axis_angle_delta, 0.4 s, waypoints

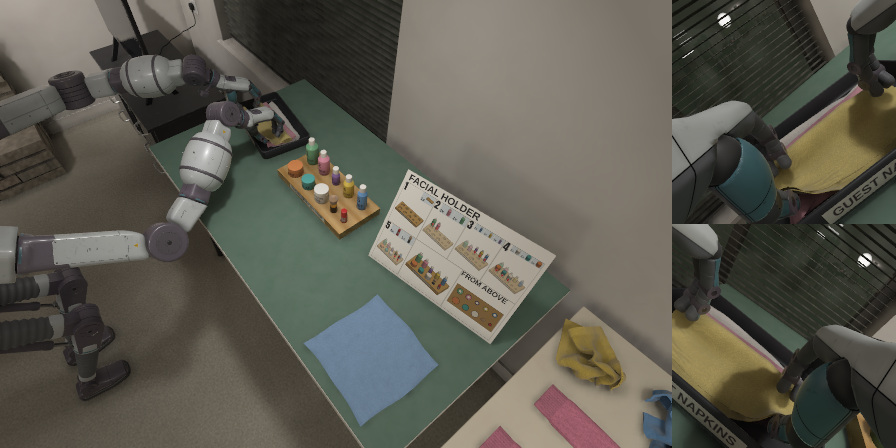R 1032 -65 48, 23 0 -97, 97 5 23, 31, tips 22 32 153, 30 84 154, 6 82 154. L 1057 130 48, 22 -7 -97, -93 29 -23, 31, tips 22 -32 153, 30 -84 155, 6 -83 155. Base. Camera 512 -1162 1054, 36 48 -80, 79 -61 -1

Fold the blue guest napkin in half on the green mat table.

right position: -0.1 0.0 0.0; gripper: 3.1; thumb: 0.0 0.0 0.0; index: 0.0 0.0 0.0; middle: 0.0 0.1 0.0
left position: -0.1 0.0 0.1; gripper: 3.0; thumb: 0.0 0.0 0.0; index: 0.0 0.1 0.0; middle: 0.0 0.0 -0.1
base: 0.0 0.0 0.0
